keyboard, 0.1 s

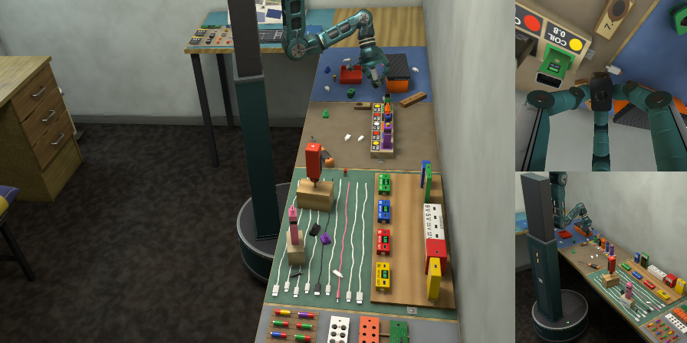R 365 1024 1851, 31 94 12, 16 -18 97, 21, tips 0 -20 152, 18 10 152, -14 8 151. Base. Camera 1148, -6 61 79, 99 10 0

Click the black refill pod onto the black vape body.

> d1 r5 s13 k2 q7 j1 x14
